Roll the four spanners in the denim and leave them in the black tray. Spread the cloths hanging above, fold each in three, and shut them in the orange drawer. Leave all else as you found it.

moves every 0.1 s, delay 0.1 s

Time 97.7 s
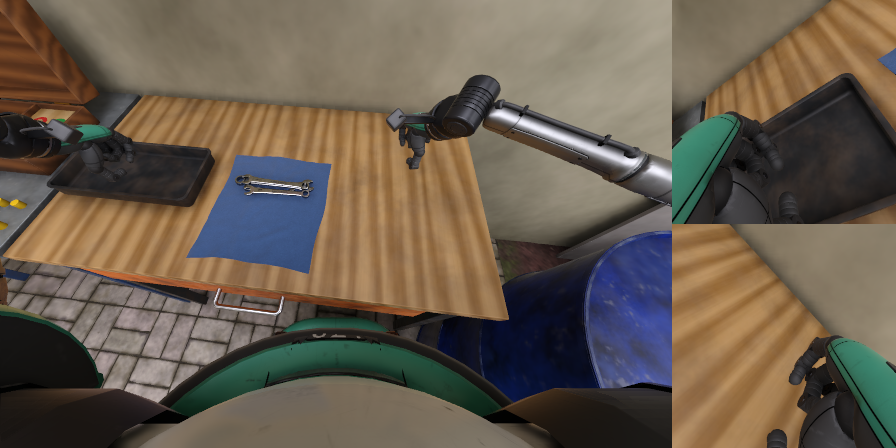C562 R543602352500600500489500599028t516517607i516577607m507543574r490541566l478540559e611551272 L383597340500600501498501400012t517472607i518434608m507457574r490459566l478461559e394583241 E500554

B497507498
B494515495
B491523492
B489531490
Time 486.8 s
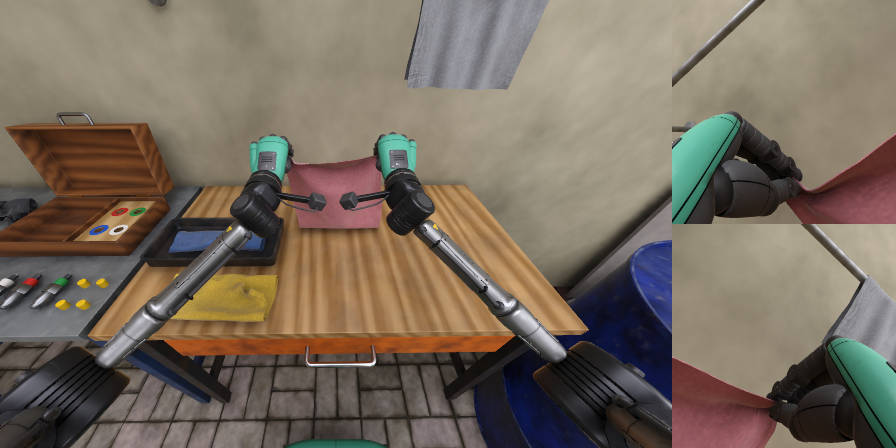C542 R529559378501546589501411546000t516546624i523553626m504549626r487547621l472549609e584590267 L471559379501547588500588453000t517456625i523446627m507454625r487453622l472451610e414590268 E500534

R501516482495500500500 L501515483495500501500
R501517481494500500500 L501516481494500501500
R501518480494500500500e510502487 L501518480494500500500
R500519480494500500500e510502487 L501518481494500500500
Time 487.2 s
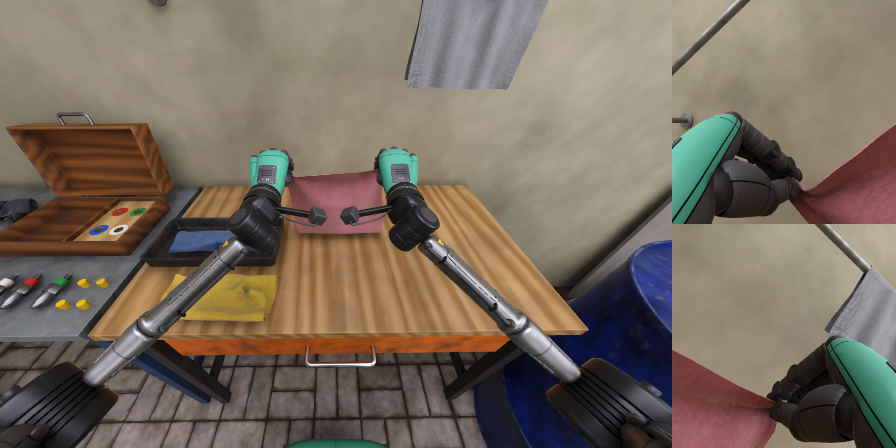C542 R529566371501553585501415553000t516546624i523553626m504549626r487547621l472549609e587592262 L472565372501553585499585447000t517456625i523446627m507454625r487453622l472451610e412592264 E500534

R501518480494500500500 L501517481494500500500
R501518480494500500500 L500518481494499500500e492502489
R501518480494500499500 L500518480494500500500
R501519480494500499500 L501517480494500500500
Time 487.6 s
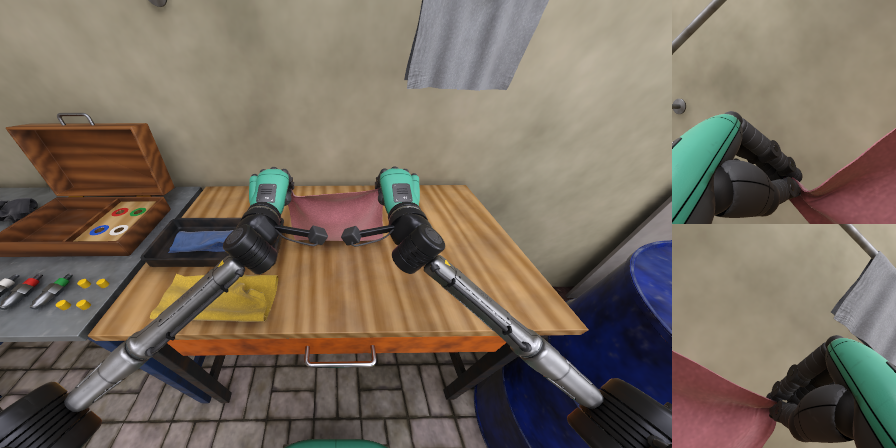C542 R529574362500559581501419559000t516546624i523553626m504549626r487547621l472549609e590593257 L472573364501559580499580441000t517456625i523446627m507454625r487453622l472451610e409593258 E500534

R501518480494500500500 L501518480494500500500
R501518480494501500500 L501518481494500500500
R500518480494500500500 L500518481494500500500
R500519480494500500500 L500518480494500500500
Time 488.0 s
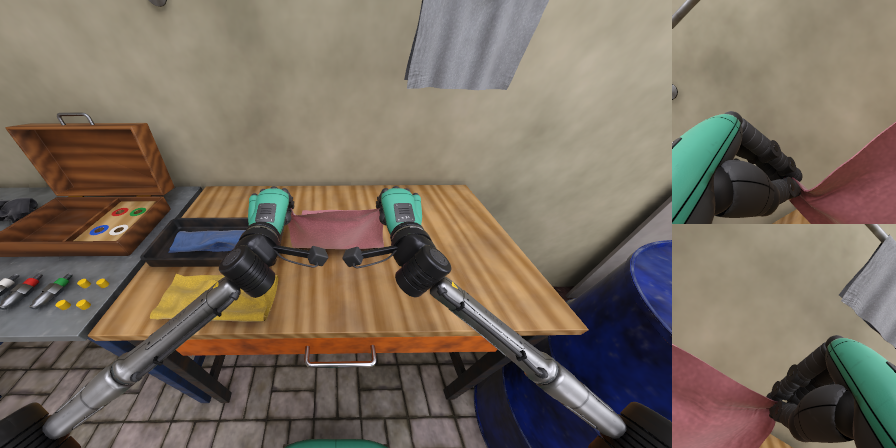C542 R529582354501566575501425566000t516546624i523553626m504549626r487547621l472549609e593595251 L472581355501566575499575434000t517456625i523446627m507454625r487453622l472451610e406594253 E500534

R501519480494500500500e508499487 L501518480494500500500
R501519480494500500500 L501518480494500500500
R501518480494500500500 L500518480494500501500
R500518480494500500500 L500518480494500501500
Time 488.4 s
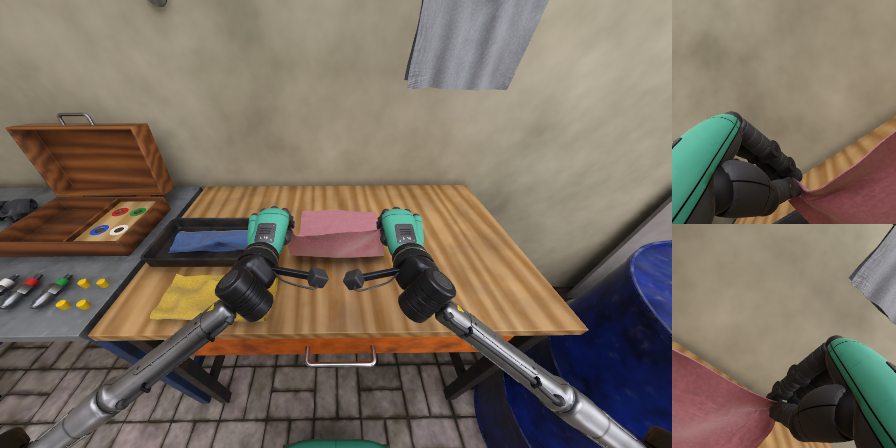C542 R529590345501572570501430572000t516546624i523553626m504549626r487547621l472549609e596595245 L472589347501572570499570428000t517456625i523446627m507454625r487453622l472451610e404595247 E500534

R500518480494500499500 L500518480494500500500e494499489
R500519480494500499500 L500518480494500500500e494498489
R501519480495500500500 L500519480494500500500e495499488
R501519480494501500500 L501519480494500500500e496500487
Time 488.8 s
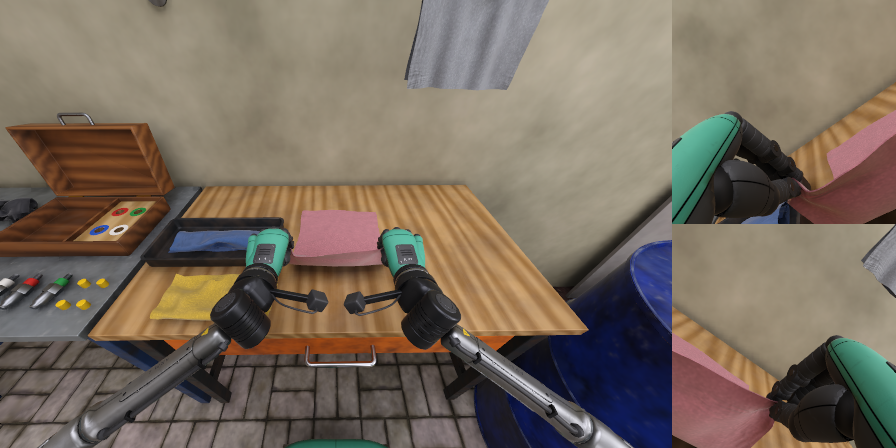C542 R529598337501577563500437577000t516546624i523553626m504548625r487547621l472549609e598595239 L472597338500577563499563423000t517456625i523446627m507454625r487453622l472451610e402595242 E500534

R501519480494500500500 L501519480494500500500e497500488
R500519481494500500500 L500519481494500500500e497499488
R500520481494500500500 L501519481494500500500e497499488
R501519482494500500500 L501519481494500500500e497499489
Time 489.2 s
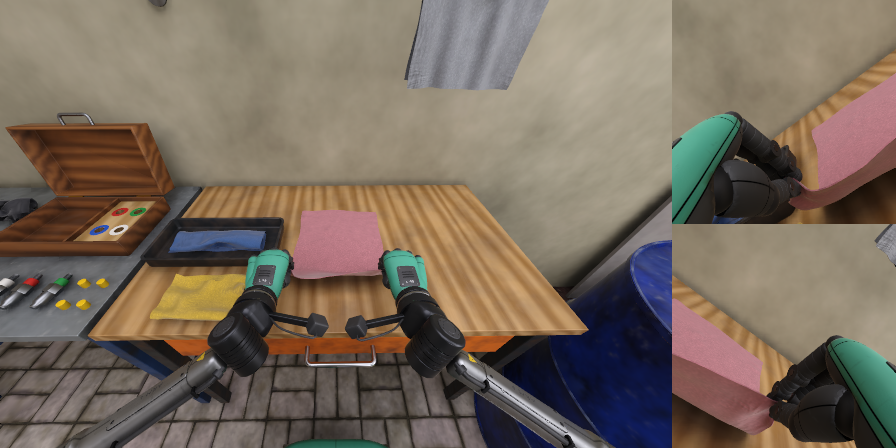C542 R530606328500582557501443582000t516546624i524553626m504548625r487547621l472549609e599594233 L472606330500582557499557418000t517456625i523446627m507454625r487453622l472451610e400595236 E500534

R501518483495500500500 L501518483495500500500e498499490
R501517485495500500500 L501516485495500500500e498499491
R501514487496500499500 L501513488496500500500e499499493
R501510491497500499500 L500510490497500500500e499500495
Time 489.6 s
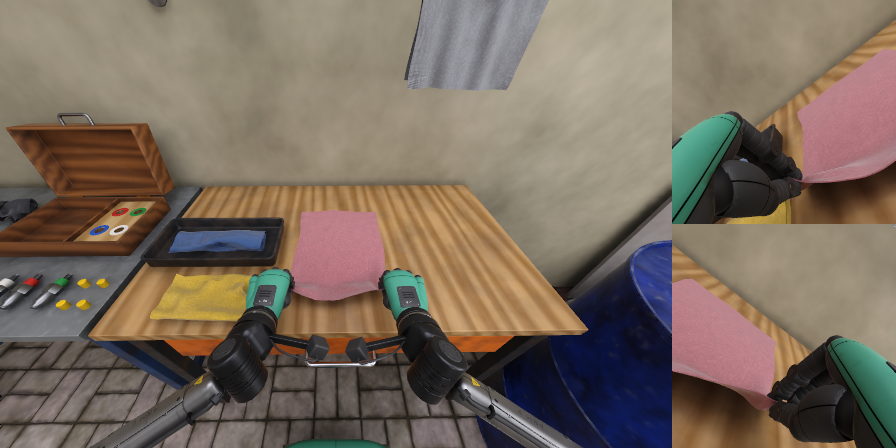C542 R530614321500586551501449586000t516546624i524553626m504548625r487547621l472549609e601594228 L473613322501586550499550414000t517456625i523446627m507454625r487453622l472451610e399594232 E500534

R500505495498500500500 L500506495e499500498
hold
hold
hold
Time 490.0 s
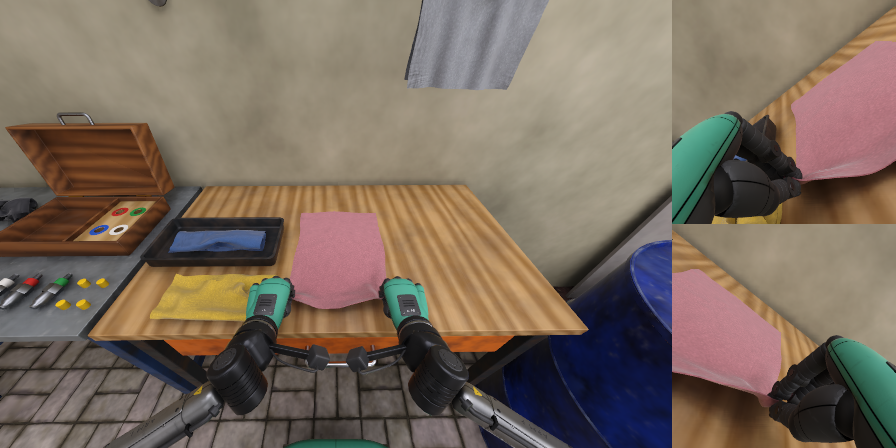C542 R530617318500587548501452587000t516546624i524553626m504548625r487547621l472549609e601593227 L473616320501588548499548412000t517456625i523446627m507454625r487453622l472451610e398594231 E500534

hold
R500501498 L500501498499500500500
R500503497499500500500 L500502497
R501506495498500500500 L499504495498500500500
R501508493497501500500 L499506494497500500500
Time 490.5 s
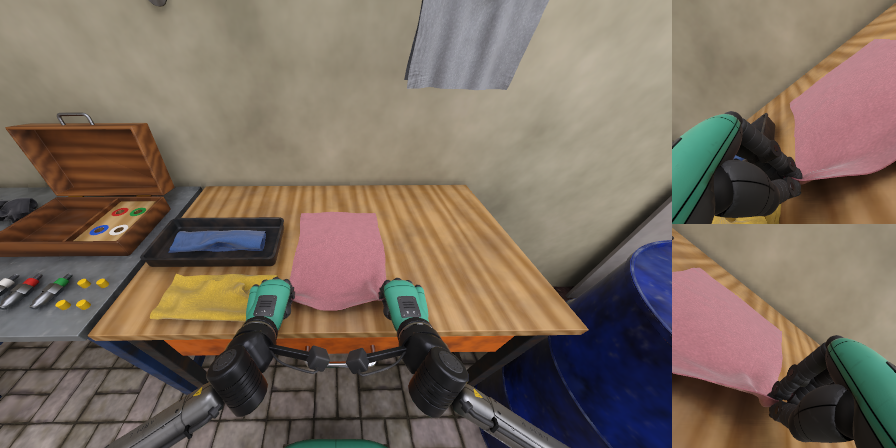C542 R530617317500588548501452588000t516546624i524553626m504548625r487547621l472549609e602593227 L473617319501588547499547412000t517456625i523446627m507454625r487453622l472451610e398594230 E500534

R501509492497501500500 L499507493497499500500
R501508493497500500500 L500508493497499500500
R501508493497500499500 L500508493497500500500
R502508494496500499500 L499508493497500500500
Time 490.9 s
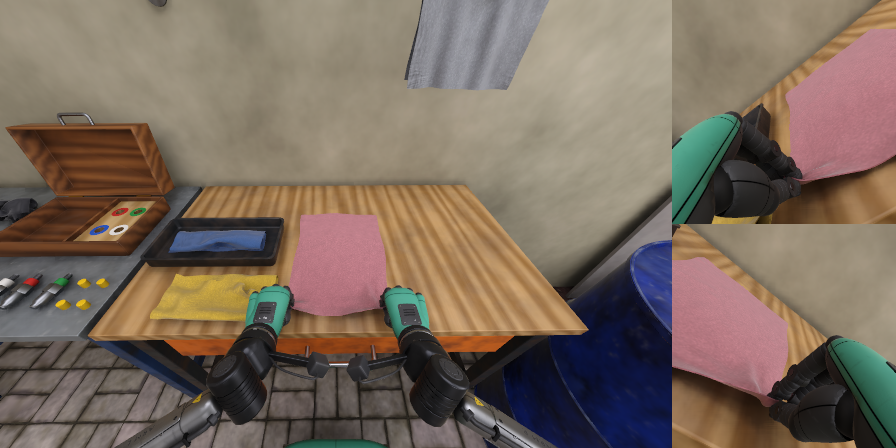C542 R530621314501590544501456590000t516546624i524553626m504548625r487547621l472549609e602593225 L472620316500590543500543410000t517456625i523446627m507454625r487453622l472451610e398594229 E500534

R501508495497500500500 L499507495497500500500
R501505497498500500500 L500505497
R500502498
L500501499
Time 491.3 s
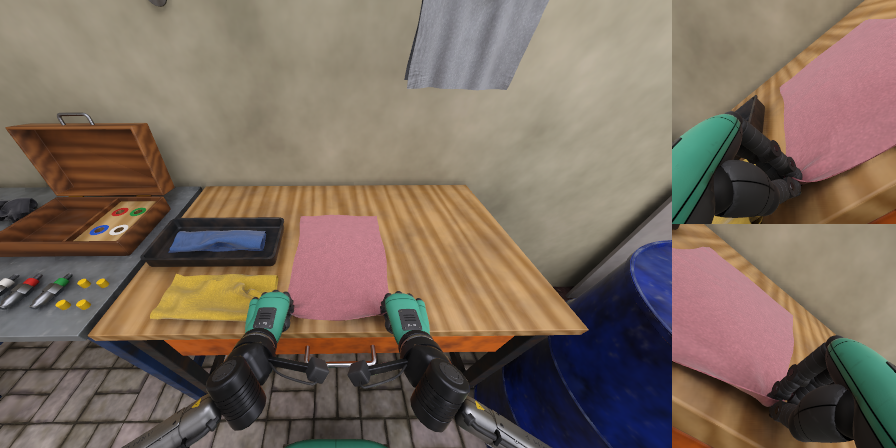C542 R531624312501591541501459591000t516546624i524553626m504548625r487547621l472549609e602593224 L472623314500591541499541409000t517456625i523446627m507454625r487453622l472451610e398594228 E500534

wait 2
R500500500i495480491 L500498500
R500499500t502522489i496483493m501493496r500501500l500502500 Lt501475488i496517493m498505497r500498500l500499500
R500498500t500503497i497496497m500503499r500508501l499508501 L500497500t499494496i497504497m498497499r500493500l500495500
R500497500t498496501i497498499m500504500r500506500l500505500 Lt499502500i499502499m498494501r500494500
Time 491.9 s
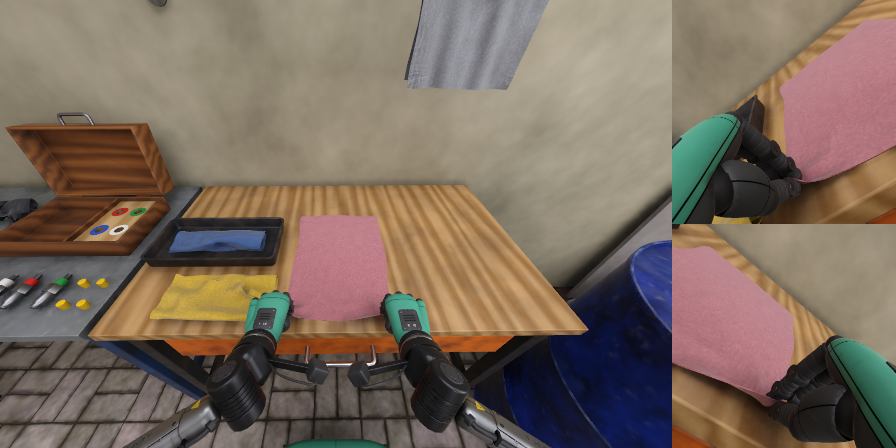C542 R531624312501591541501459591000t517546624i525553626m504548625r487547621l472549609e602592224 L472623314500591541499541409000t516456625i522446627m506454624r487453622l472451610e398594228 E500534

R500497499t498489501i498505499m500510500r500508500l500507500 L500498499t498510500i501495499m499487502r500493500l500490500
R500498497t499492502i497501499m501506501r500503500l501503499 L500498497t497507501i500501499m499491502r500497500l500496500
R500498495t500489500i497507498m501508500r500507500l501506499 L500498495t498511500i500496498m499488501r500493500l500494500
R500498494t500497500i499502500m500502500r500503500e504496500 L500498494t500503500i500499499m500497500r500496500l500497500
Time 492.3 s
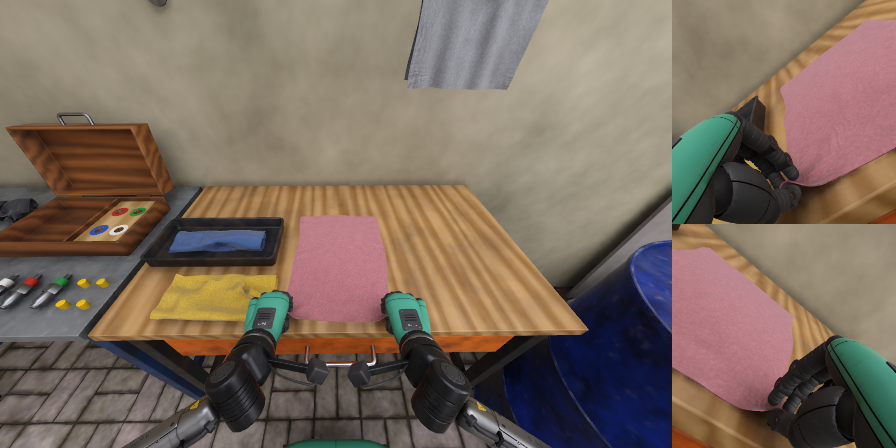C542 R531623312501591541501459591004t515538625i522556625m504557625r487556621l472557609e602592224 L472622313500591541499541409004t515462624i521442626m504444625r487445622l472442609e398593227 E500534

R500499494t500494499i501506500m500506500r500507500l500508500 L500498494t500506500i500493500m500495500r500492500l500493500
R501499495t500498500i501503501m500502500r500503500l500505501 L500498494t500502500i500497501m500499500r500496500l500496500
R501498495t500493500i500508500m500507500r500508500l500508500 L500498495t500507500i500493501m500493500r500492500l500492500
R500495496t500498500i500502500m500502500r500503500l500502500 L500496496t500502500i500498500m500498500r500498500l500498500
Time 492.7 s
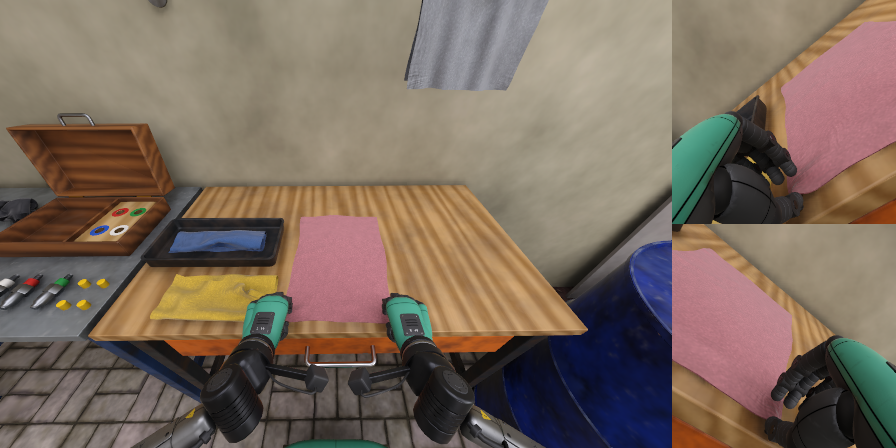C542 R531623309501591541501459591016t515531624i521562625m504562625r487562621l473565609e604591223 L472621311500591541499541409016t515468625i521438625m504438626r487437622l472436610e397593226 E500534

R500492498t500494500i500506500m500507500r500507500l500506500 L500492498t500506500i500494500m500494500r500494500l500494500
R500489499t500498500i500502500m500502500r500502500l500502500 L500489499t500501500i500499500m500499500r500499500l500499500
R500488500t500493500i500507500m500507500r500506500l500507500 L500488500t500506500i500494500m500494500r500494500l500494500
R500488500t500493500i500506500m500506500r500506500l500506500 L500489500t501507500i500493500m500493500r500493500l500493500
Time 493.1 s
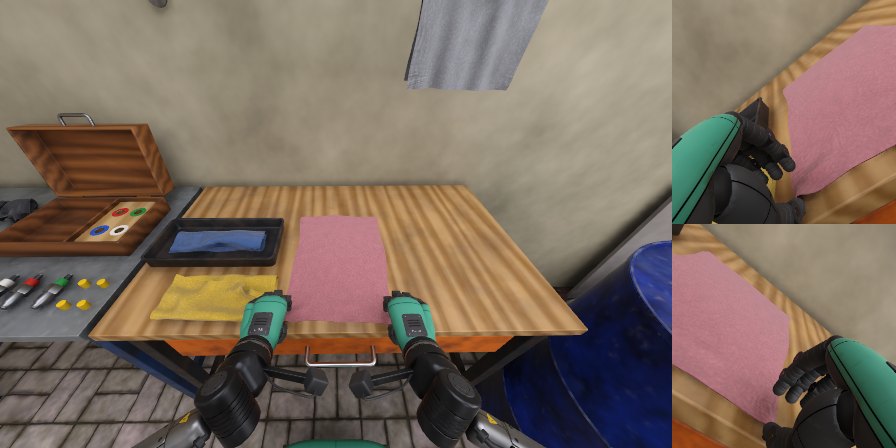C542 R531620308501591541501459591027t515526624i521568625m504568625r487569621l472570609e604591223 L472618310500591541499541409026t514473624i521433626m504432626r487432622l472430610e397593226 E500534

Ri500505500l500505500 L500493501
R500497500 Lt500504500
L500499500
hold
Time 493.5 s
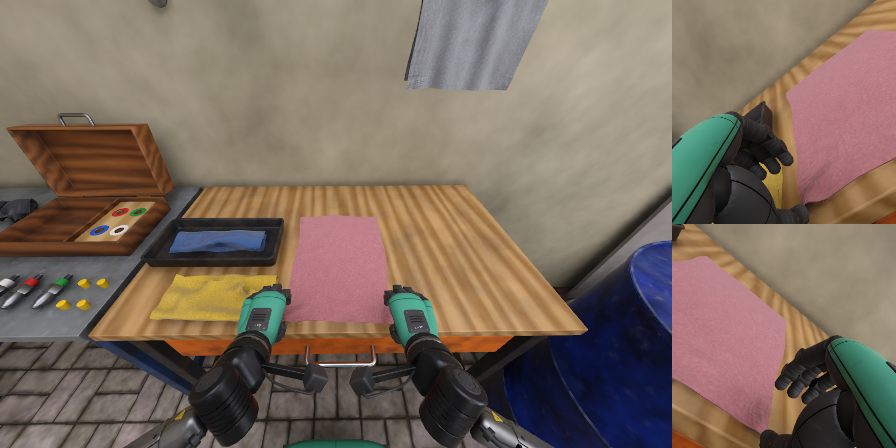C542 R531616308501591541501459591040t514519624i521574625m504574625r487575621l472576609e604591224 L472615310500591541499541409040t515480624i521426626m504425626r487425622l472423610e397593227 E500534

R500500501t501498500i500502500m500502500r500502500l500503500 L500499501t500502500i500498500m500499500r500499500l500498500
R500498507499500501500t501494500i500506500m500506500r500506500l500506500 L500498507499500500500t500506500i500494500m500494500r500494500l500494500
R500496515497500501500 L500496515497500500500e504503515
R500493524496500500500t500496500l500503500 L501494523496500500500e507505522
R501492530495500500500 L501493529495500500500
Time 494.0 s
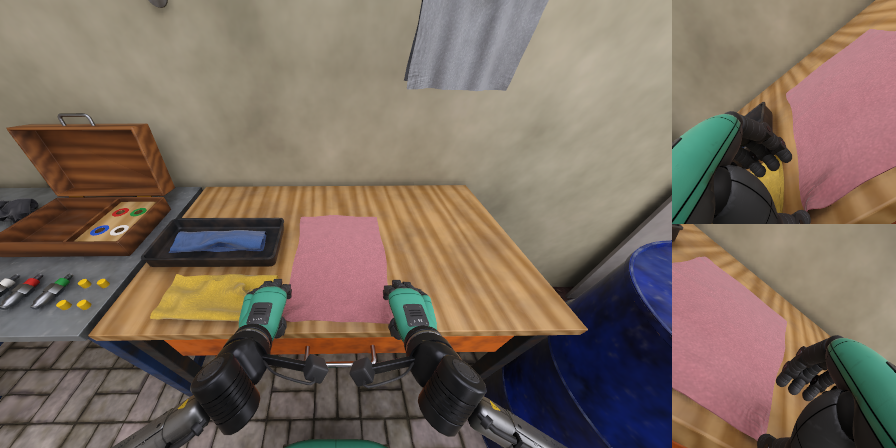C541 R531616311500592539501461592049t515515624i521579625m504579625r487580622l472582609e603592226 L472615313500592539499539408050t515485625i521421626m504421626r487420622l472418610e398594230 E500534

R501492534494500500500 L501492534494500500500
R501493537493500500500 L501492537494501500500
R501494539494500500500 L501495539494501500500
R501496539495500501500e488500533 L501497539494500500500
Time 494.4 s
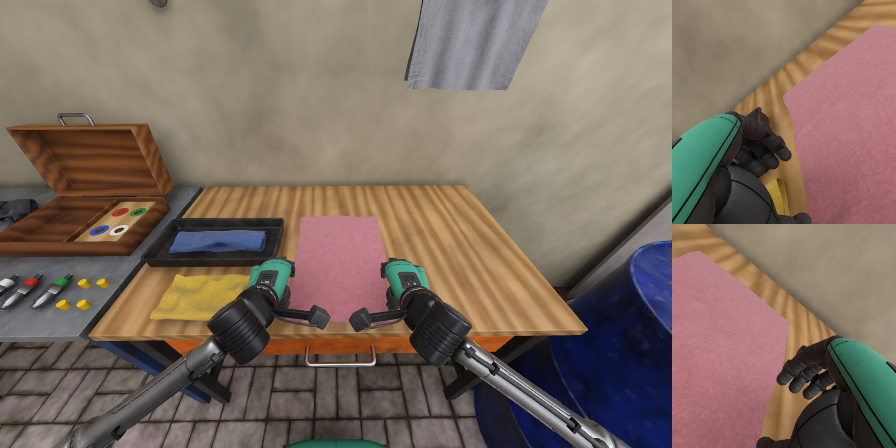C541 R531613324501595531501469595052t515513624i521580625m504580625r487581621l472583609e598595237 L473612326500595531499531405052t515487625i521420626m504419626r487419622l472418610e403596241 E500534

R501498540495500501500 L500499539495500500500
R501499540495500500500 L500499540496500500500
R501499539496500500500 L500499540497500500500e514494529
R501499539496500500500 L500500539496500500500e514493529
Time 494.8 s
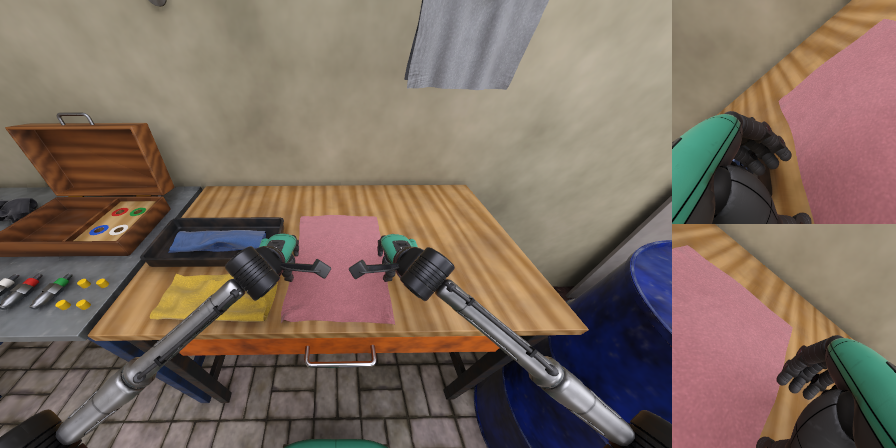C542 R532612341500597523501477597052t515513624i521580625m504580625r487581621l472583609e593594251 L473611342500597523498523403052t515487625i521420626m504419626r487419622l472418610e411597254 E500534

R501499540496500500500 L500500539496500500500e515492528
R501500540496500500500 L501501540497500500500e517492528
R501500539497500500500 L501500540497500500500
R501500539497500500500 L500501539496500500500
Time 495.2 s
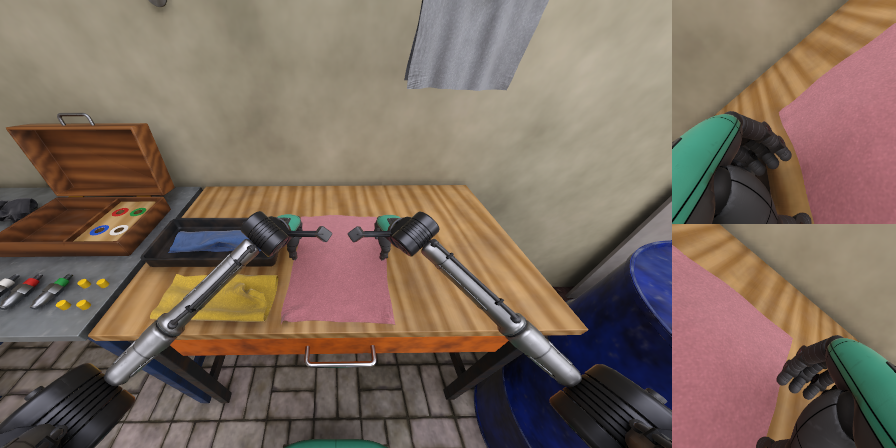C542 R532613357500599516501484599052t515513624i521580625m504580625r487581621l472583609e586592263 L474611359500598517498517402052t515487625i521420626m504419626r487419622l472418610e417593266 E500534

R502500539496500500500 L500500539497500500500
R502501538496501500500 L500501538497499500500
R501501537496501500500 L500502538497499500500
R501501537497500500500 L500503537496500500500
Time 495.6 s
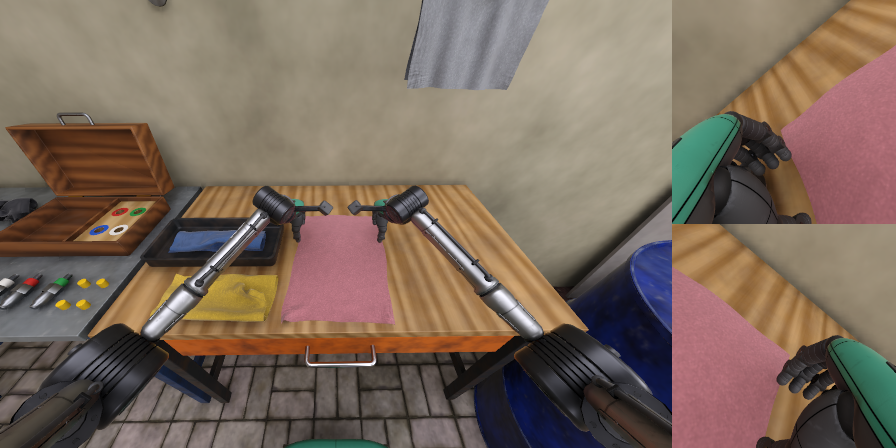C542 R533613373499600509501491600052t515513624i521580625m504580625r487581621l472583609e578587275 L474612375500599511499511401052t515487625i521420626m504419626r487419622l472418610e426588277 E500534

R502503536496500499500 L500504536497500500500
R502507535496500499500 L500507535497500500500
R501512532497500500500 L500513532497500500500
R502516527497501500500 L500516527498500500500
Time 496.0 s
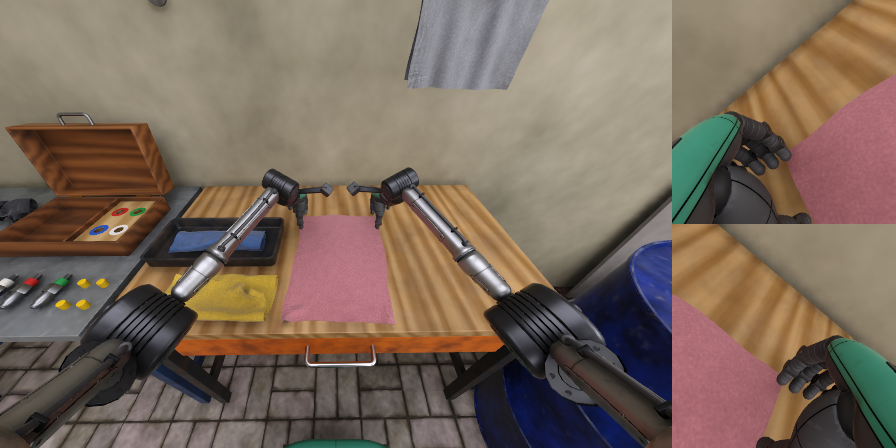C542 R533615388500600502501498600052t515513624i521580625m504580625r487581621l472583609e568578286 L474614390500600505498505400052t515487625i521420626m504419626r487419622l472418610e436578287 E500534

R502516521498501499500 L500516521499499501500
R502512515499500499500 L499512516499499501500
R501507508 L499507508500500500500
R501502503500500500500
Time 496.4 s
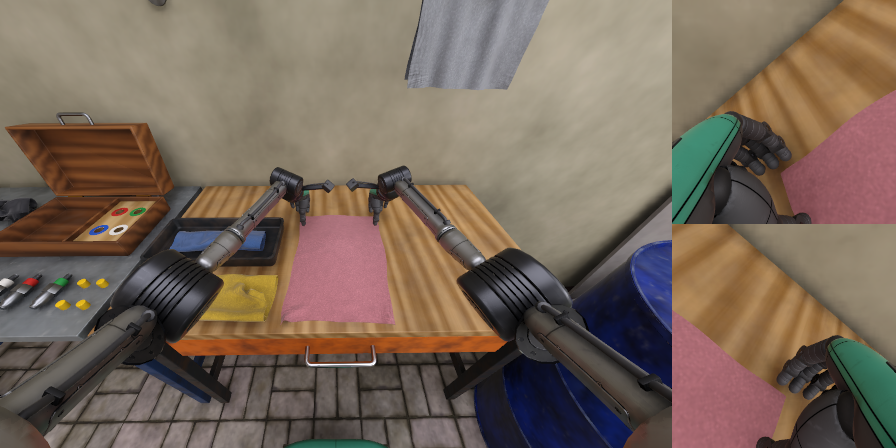C542 R534621397500600498501502600052t515513624i521580625m504580625r487581621l472583609e558568292 L475620399500600501499501400052t515487625i521420626m504419626r487419622l472418610e446568294 E500534

L500501500
hold
hold
hold
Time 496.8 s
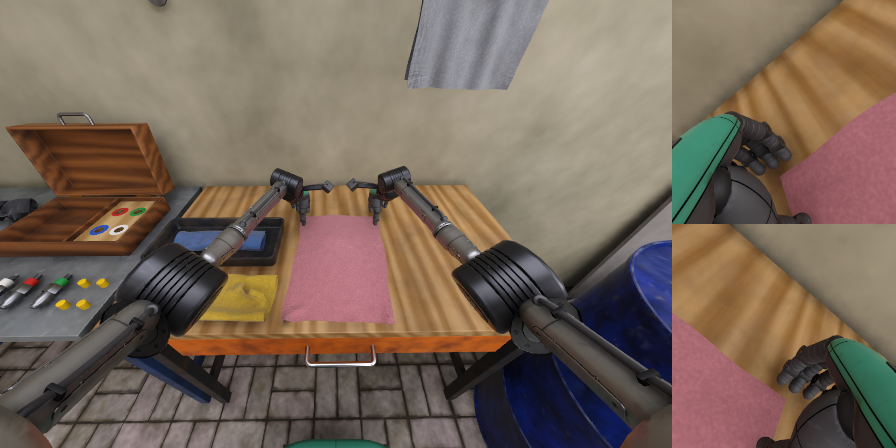C542 R534621398499600498501502600052t515513624i521580625m504580625r487581621l472583609e556566293 L475621400500600502498502400052t515487625i521420626m504419626r487419622l472418610e447567294 E500534

hold
R500501500 L499500500
L499501500
R500502501 L499503501
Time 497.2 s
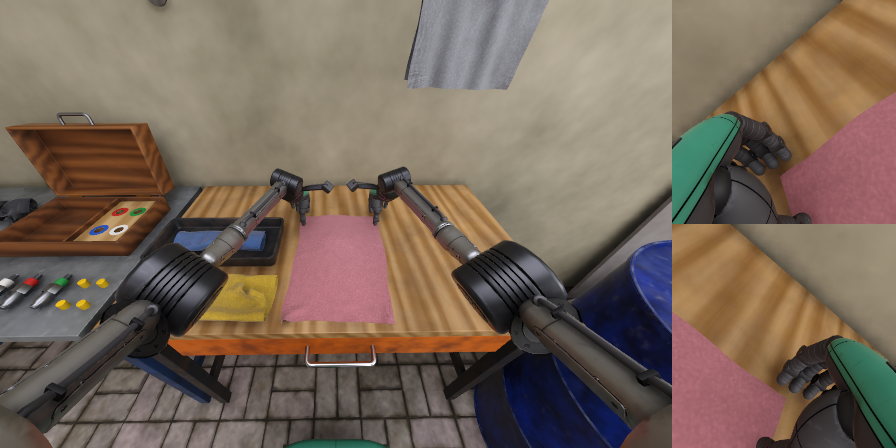C542 R534622398500600498501502600052t515513624i521580625m504580625r487581621l472583609e556566293 L475621400500600502499502400052t515487625i521420626m504419626r487419622l472418610e447567294 E500534

R499503501 L499504501
R499504501500501499500 L499504502
R500504501 L499504502
R500503501 L499503502
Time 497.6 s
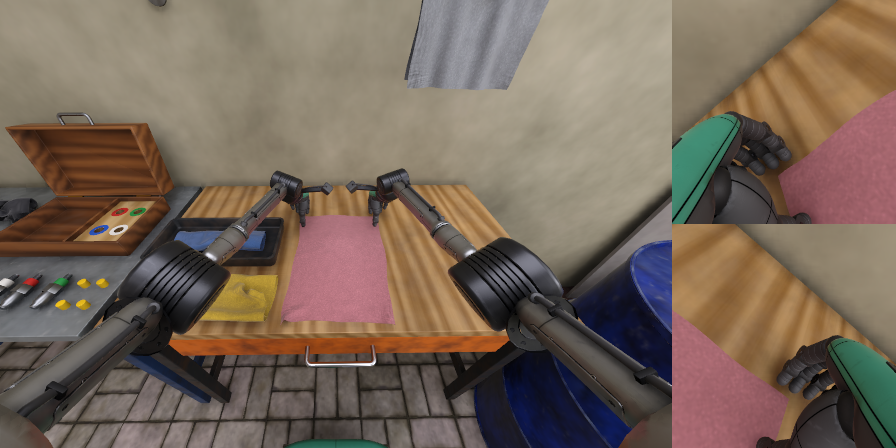C542 R534624399500600498502502600052t515513624i521580625m504580625r487581621l472583609e555565294 L474623401500600502499502400052t515487625i521420626m504419626r487419622l472418610e448566295 E500534

hold
R500500500 L500501500
R500500500
hold
hold
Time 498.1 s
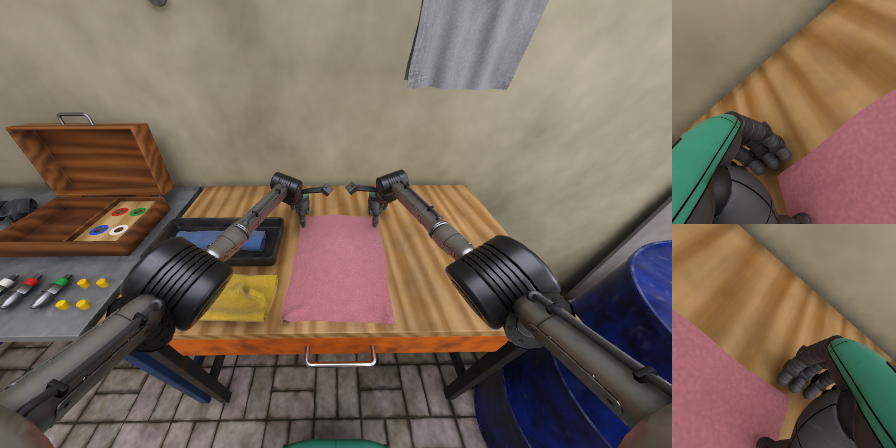C542 R534625399500600498502502600052t515513624i521580625m504580625r487581621l472583609e554565294 L474624401500600502499502400052t515487625i521420626m504419626r487419622l472418610e449565295 E500534

hold
R500501500 L500501500
R500502499 L500502500
R500503499 L500503500
R500503500 L499503499
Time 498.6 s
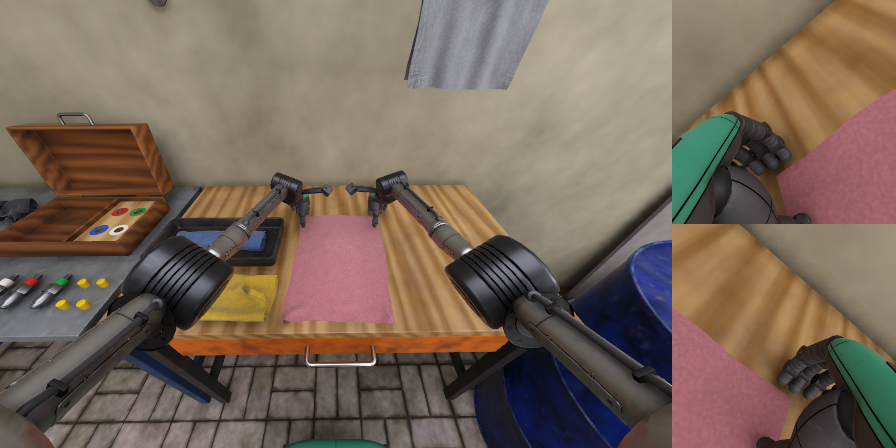C542 R534625399500600498502502600052t515513624i521580625m504580625r487581621l472583609e553565294 L474624401500600502498502400052t515487624i521420626m504419626r487419622l472418610e450565295 E500534

R500503500
R500504500 L499503500
R500505500i500501500 L500504500
Lt501501500
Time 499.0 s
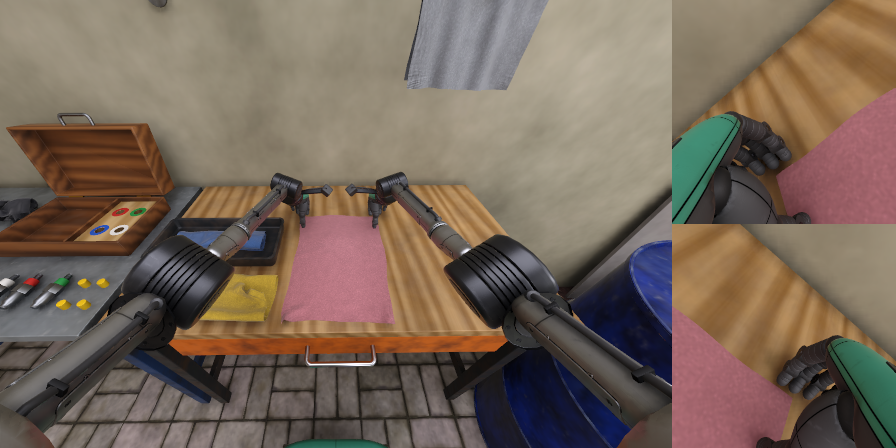C541 R534626400500600499502501600052t515513624i521579625m504580625r487581621l472583609e553564295 L474624402500600502498502400052t515486624i521420626m504419626r487419622l472418610e450565296 E500534

hold
Rt500501500
Ri501502500
hold
R501505499t500503500i501500500m500499500r500498500l500498500 Lt501500501i500501500m500501500r500502500l500501500
Rt501505500i500498500r500494500l500494500 L499504499t501495500i500503500m500502500r500506500l500506500
R501505498t501510499i500495500m500497500 Lt501498500m500503500r500502500l500500499
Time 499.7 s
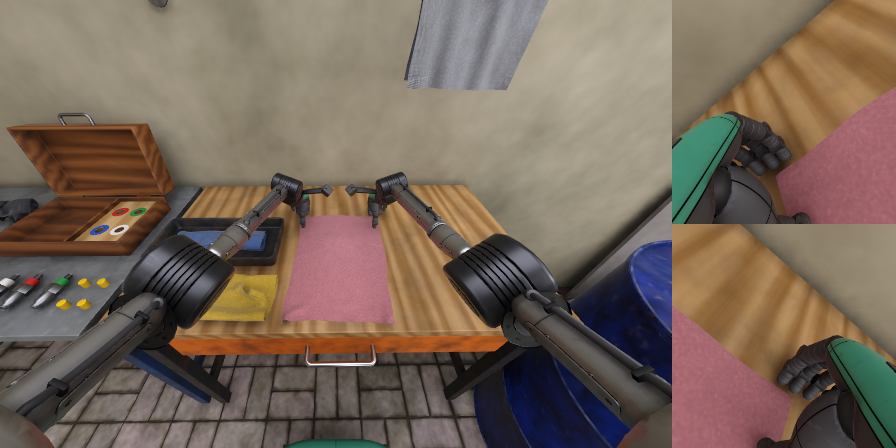C541 R534626400500600499502501600052t515513624i521580625m504580625r487580622l472581609e553564295 L474624402500600502498502400051t514486624i521420626m504420626r487420622l472418610e450564296 E500534

R500505497t502519497i499490499m500495499 L499504498t501496499m500502499r500505500l500504500
R500505497t502520497i499489499m500494499r500497500l500497500 L499504498t501489499i500506499m500504499r500504500l500504500
R501505497t502524494i500484498m500492499r500496500l500496500 L500504498t500497500i500503500m500503500r500502500l500503500
R501505497t501515496i500487498m500492499r500494500l500494500 L499504498t501494500i500504500r500504500l500504500
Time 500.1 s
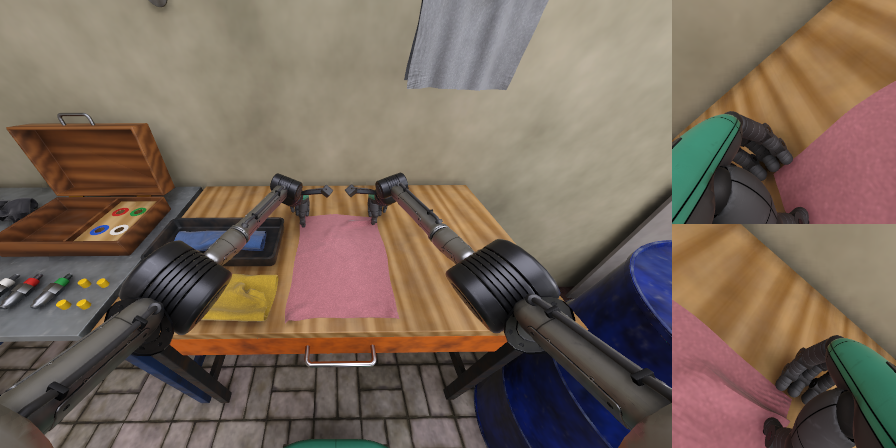C542 R533626399500600499502501600025t517533622i520572624m504574624r487574622l472575609e554566294 L474624401500600502499502400040t515480624i521426625m504424625r487426622l472424609e449566295 E500534

R501505497t500505499i500492499r500493500l500493500 L499504498t502485497i500509498m500505499r500505500l500505500
R501504497t499497502m500496500r500494500l500494500 L499504497t503475494i499515497m500508498
R501504496t499492503i500501501m500499501r500498500l500498500 Lt502476493i499513497m500509498r500504500l500504500
Rt498488504i500504502m500501502r500501500l500501500 L500503498t501487496i500508498m500507499r500505500l500505500
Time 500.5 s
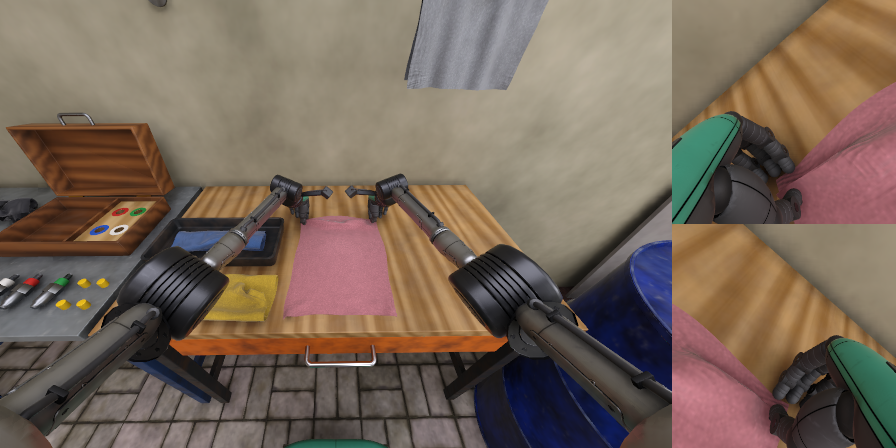C542 R533626398500600499502501600009t517541620i521563623m504567624r487566622l472568609e555568293 L474625399500600502498502400012t517461620i521438623m504431624r487431622l473429609e447568294 E500534

R501505496t498486504i500505502m500502501r500503500l501503500 L500502497t500498500i500503500m500505500r500506500l500506500
R501506496t499490503i500503501m500500501r500501500l501501500 L500503497t499503503i500502501m500502501r500505500l500505500
R501506496t499491503i501502501 L500504498t499505503i500501501r500504500l500504500
R501506496t500494502i501499500m500498500r500497500l500498500 L499504498t499505503m500501501r500504500l500504500
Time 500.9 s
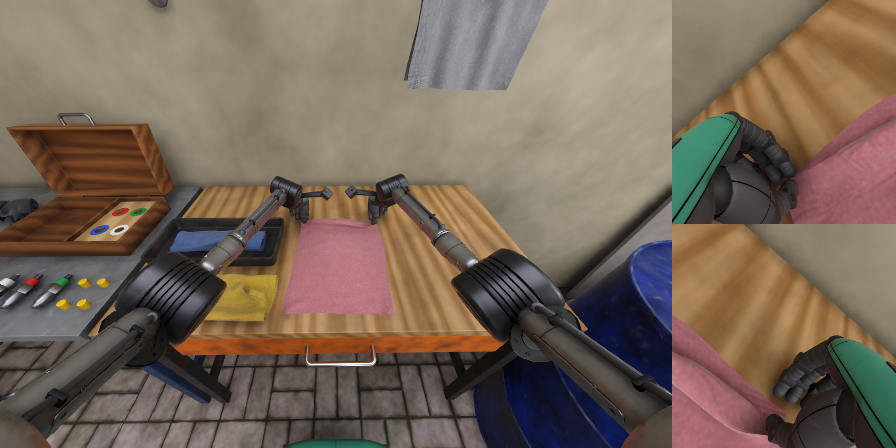C541 R533626397500600499502501600019t515533623i520566625m504568625r487568622l473570609e556569293 L474625399500600503499503400005t516458620i520440624m504436624r487438622l472435609e446570293 E500534

R502506496t500498501i500499500m500499500r500494500l500494500 L499505497t499505502r500504500l500504500
R502506496t500503499i500496499m500498499r500494500 L499505497i500501500m500502500
R501506497t501510497i499493498m500496498l500496500 L499505497r500502500l500502500
R501505497t501513496i500491498m500495499 L499505497t500502501i500502500m500502500
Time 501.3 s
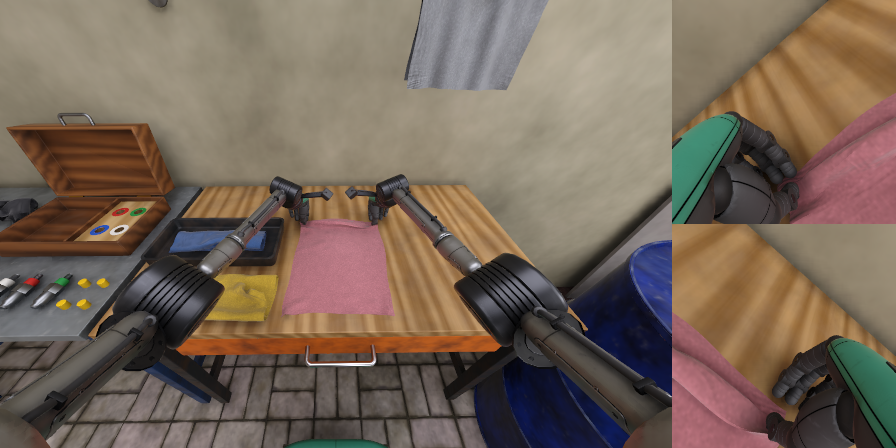C541 R534626396500600499502501600014t516536622i521564625m504566625r487562622l473564609e558571292 L474624398500600503498503400006t516459621i521440624m504437625r487442622l472440609e445571293 E500534

R501505497t502519492i499489496m500494498 L499505497t500496499i500505499m500503499
Rt502517493i500490497m500494499r500499500l500498500 L499505496t501494498i500506498m500504499r500501500l500501500
R500503498t501510496m500496499r500497500l500497500 Li500505499
Rt501506498i500493498 Lt501497499r500501500l500501500
